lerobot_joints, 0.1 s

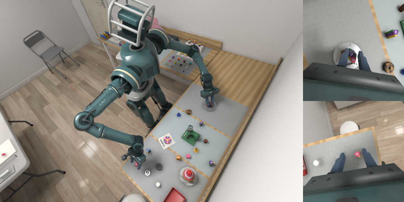R joints 41 101 -80 117 -124 67 136, 232 -557 76, -9 -41 -91, -97 23 -1, 52. L joints 55 31 -73 92 -127 62 15, 528 71 63, 33 -30 -89, -68 -73 -1, 28. Torso joints 446. Base. Camera 556 -643 1024, -38 47 -79, 88 46 -15
{"right_j1.pos": 40.8, "right_j2.pos": 101.1, "right_j3.pos": -80.4, "right_j4.pos": 117.3, "right_j5.pos": -123.9, "right_j6.pos": 67.3, "right_j7.pos": 136.3, "right_grip.pos": 47, "left_j1.pos": 54.7, "left_j2.pos": 31.2, "left_j3.pos": -72.8, "left_j4.pos": 91.7, "left_j5.pos": -126.7, "left_j6.pos": 62.4, "left_j7.pos": 15.1, "left_grip.pos": 26, "t1.pos": 446.3, "forward.pos": 0.0, "left.pos": 0.0, "turn_left.pos": 0.0}

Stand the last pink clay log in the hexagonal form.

{"right_j1.pos": 40.3, "right_j2.pos": 100.4, "right_j3.pos": -80.9, "right_j4.pos": 117.0, "right_j5.pos": -124.7, "right_j6.pos": 67.3, "right_j7.pos": 137.0, "right_grip.pos": 40, "left_j1.pos": 54.8, "left_j2.pos": 31.2, "left_j3.pos": -72.8, "left_j4.pos": 91.7, "left_j5.pos": -126.7, "left_j6.pos": 62.4, "left_j7.pos": 15.1, "left_grip.pos": 26, "t1.pos": 446.2, "forward.pos": 0.0, "left.pos": 0.0, "turn_left.pos": 0.0}
